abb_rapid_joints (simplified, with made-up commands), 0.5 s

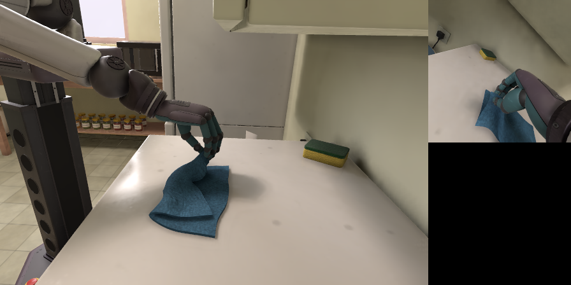R joints 71 87 63 110 23 -11 -115, 572 -32 903, 33 17 -93, 82 44 37, 2, tips 16 36 124, 21 53 125, 4 53 125, -13 47 121, -27 49 109. Torso joints 774. Camera 814 -469 1135, -42 82 -39, 88 47 3
MoveAbsJ [70.8,87.1,63.4,109.6,23.4,-11.5,-114.7], v10, fine, tool0;
g_MoveTo 1.6;
Set_thumb [16.1,36.4,123.9];
Set_index [20.6,53.5,125.4];
Set_middle [3.6,52.5,125.4];
Set_ring [-12.6,47.3,121.3];
Set_little [-27.3,49.0,109.0];
Set_torso [774.2];

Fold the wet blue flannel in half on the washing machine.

MoveAbsJ [70.9,96.4,65.4,107.2,17.4,-15.2,-115.7], v80, fine, tool0;
g_MoveTo 0.0;
Set_thumb [16.6,52.3,118.3];
Set_index [20.2,44.0,121.7];
Set_middle [4.0,47.1,122.9];
Set_ring [-12.6,47.2,121.3];
Set_little [-27.2,48.9,109.0];
